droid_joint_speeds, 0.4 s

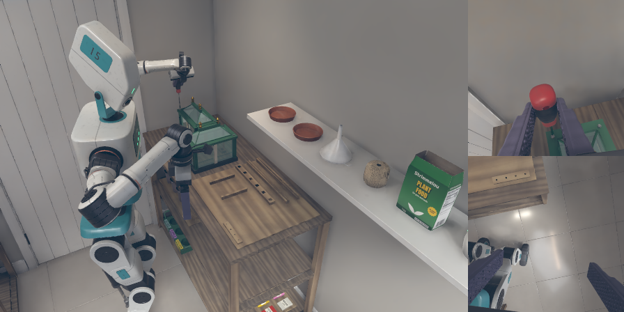R joints 159 73 -130 119 -61 106 -137, 320 -349 342, 0 0 -100, 0 -100 0, 128. L joints 2 101 4 97 -123 110 103, 318 701 326, -19 69 -70, 97 26 0, 33. Torso joints 391. Base. Camera 340 -1297 1159, 12 82 -56, 99 -15 0

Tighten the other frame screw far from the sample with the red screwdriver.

[0.00, 0.00, 0.00, 0.01, 0.00, -0.01, 0.00, 0.00, 0.06, 0.07, -0.20, 0.03, 0.08, -0.11, 0.10, 1.00, 0.002, 0.000, 0.000, 0.000]
